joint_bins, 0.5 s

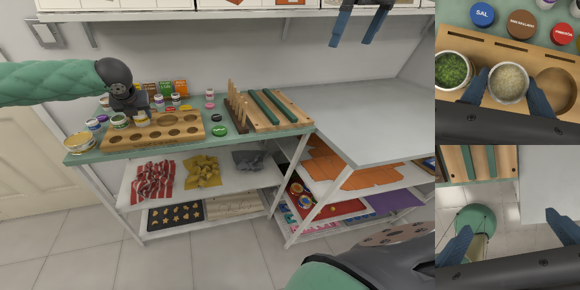R joints 16 119 5 115 124 -96 24, 505 -542 309, 0 0 -100, 0 -100 0, 110. L joints 104 39 -99 119 70 -76 76, 744 59 62, 50 -7 -87, -14 -99 0, 53. Torso joints 481. Base. Camera 138 -31 397, 70 -25 -67, -34 -94 0

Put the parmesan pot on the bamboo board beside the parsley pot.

128 128 128 128 128 128 128 255 125 128 127 129 124 129 130 103 128 128 128 128
